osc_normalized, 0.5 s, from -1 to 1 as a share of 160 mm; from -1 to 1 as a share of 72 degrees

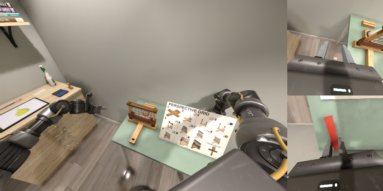R 371 -772 827, -1 1 -100, 54 84 0, 19. L 732 62 979, 51 -51 -70, -71 -71 0, 43. Base. Head -23 39. Camera 129 -33 1521, 71 -30 -63, -39 -92 0

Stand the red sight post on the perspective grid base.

[-0.015, -0.004, 0.054, 0.001, 0.001, 0.014, 0.98, 0.000, 0.000, 0.000, 0.000, 0.000, 0.000, 0.22, 0.000, 0.000, 0.000, 0.000, 0.000]
